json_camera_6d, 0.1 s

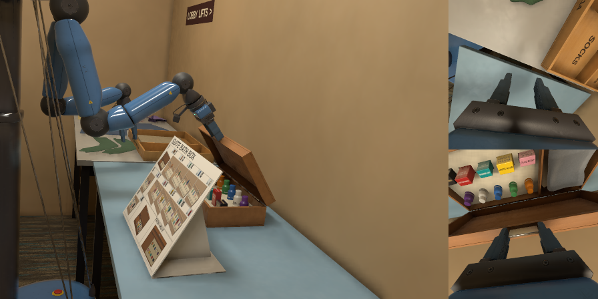R -30 -55 1574, 51 78 38, -33 -23 92, 60. L -445 -53 2023, 6 95 31, 83 -22 52, 48. Base. Camera 1344, 11 -97 -20
{"right": {"position": [-0.030, -0.055, 1.574], "rotation": [-0.796, 0.588, -0.139, -0.329, -0.229, 0.916], "gripper": 0.060}, "left": {"position": [-0.445, -0.053, 2.023], "rotation": [-0.558, -0.229, 0.798, 0.828, -0.222, 0.515], "gripper": 0.048}, "base": [0.000, 0.000, 0.000]}

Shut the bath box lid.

{"right": {"position": [-0.049, -0.043, 1.571], "rotation": [-0.779, 0.614, -0.126, -0.329, -0.230, 0.916], "gripper": 0.055}, "left": {"position": [-0.446, -0.053, 2.023], "rotation": [-0.558, -0.229, 0.798, 0.828, -0.222, 0.515], "gripper": 0.048}, "base": [0.000, 0.000, 0.000]}
